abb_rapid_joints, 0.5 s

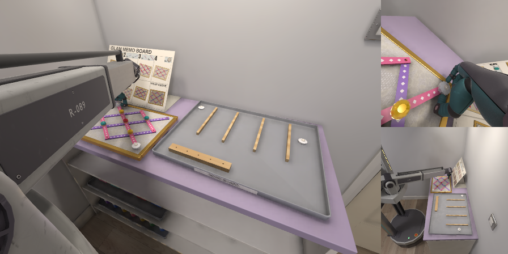R joints -37 79 286 36 -63 -73, 625 558 24, 0 0 -100, -12 99 0, 16, tips 17 23 104, 17 73 105, 7 35 82, -9 30 74, -17 31 65. Torso joints 674. Base. Camera 132 -172 458, 69 42 -58, 51 -86 -1
MoveAbsJ [-36.5,78.8,285.7,36.0,-63.2,-72.6], vmax, fine, tool0;
g_MoveTo 15.8;
Set_thumb [16.8,23.0,104.1];
Set_index [17.3,72.5,105.0];
Set_middle [6.6,35.0,82.4];
Set_ring [-8.7,29.9,74.0];
Set_little [-17.4,30.6,65.0];
Set_torso [673.5];
Set_base [0.0,0.0,0.0];

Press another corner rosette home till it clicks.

MoveAbsJ [-36.5,79.2,284.2,35.9,-63.5,-72.4], vmax, fine, tool0;
g_MoveTo 16.5;
Set_thumb [16.7,23.2,104.0];
Set_middle [5.8,36.0,86.1];
Set_ring [-8.7,31.6,77.5];
Set_little [-17.6,32.1,70.4];
Set_base [-0.1,0.1,0.0];
